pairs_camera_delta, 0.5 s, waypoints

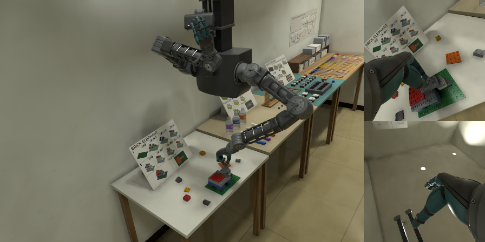R 53 -427 1206, -47 -86 -21, 7 19 -98, 96, tips 15 -12 123, 21 106 124, 4 106 125, -13 107 122. L 254 255 1638, 10 89 44, 74 22 -63, 0, tips 15 -37 125, 16 -56 125, 6 -44 75, -10 -40 66. Base. Camera 1862, -11 -89 -44

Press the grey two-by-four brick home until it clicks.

R: position x=+0 y=+0 z=+0 thumb thumb_x=+0 thumb_y=+0 thumb_z=+0 | L: position x=-3 y=+3 z=-2 rotation rx=+0.3 ry=-0.2 rz=-0.8 thumb thumb_x=+0 thumb_y=+0 thumb_z=+0 index index_x=+0 index_y=-1 index_z=+0 middle middle_x=+0 middle_y=+0 middle_z=+0 ring ring_x=+0 ring_y=+0 ring_z=+0 | base forward=+0 left=+0 turn_left=+0.0
